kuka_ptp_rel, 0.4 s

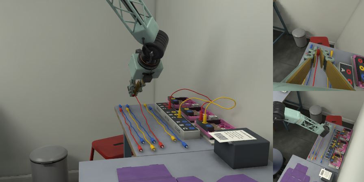R joints -26 51 87 67 50 58, 786 628 97, -11 73 -68, 99 15 0, 10. Torso joints 36. Base. Camera 550 -660 385, 19 96 -21, 98 -19 0

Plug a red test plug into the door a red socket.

PTP_REL {A1 -5.25, A2 -1.11, A3 -13.06, A4 -29.47, A5 8.25, A6 20.50}
GRIP(0.2)
